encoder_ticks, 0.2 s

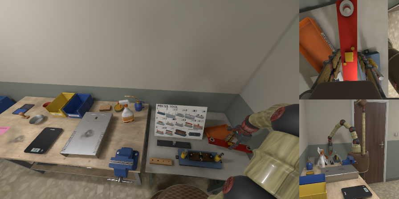R joints 43 18 25 94 1 42 59, 446 -384 971, 0 1 -100, -98 22 1, 49. Torso joints 255. Base. Camera 61 188 1753, 73 4 -68, 5 -100 0
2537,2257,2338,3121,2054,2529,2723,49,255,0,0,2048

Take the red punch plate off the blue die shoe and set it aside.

2536,2290,2361,3113,2052,2474,2724,37,255,0,0,2048
